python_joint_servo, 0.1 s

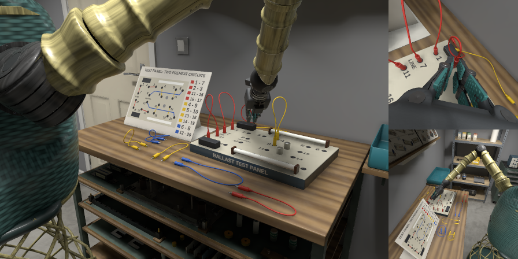R joints 133 35 20 109 16 -4 98, 817 -194 118, 48 50 -72, 72 -69 1, 11. Torso joints 637. Base. Camera -119 -817 441, 67 67 -33, 70 -71 -2
arm.servo_j([2.313, 0.605, 0.350, 1.898, 0.281, -0.074, 1.719])
arm.gripper.move(0.011)
torso.move(0.637)
base.move(0.000, 0.000, 0.000)

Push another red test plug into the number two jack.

arm.servo_j([2.258, 0.626, 0.378, 1.893, 0.270, -0.045, 1.691])
arm.gripper.move(0.000)
base.move(0.000, 0.000, -0.001)
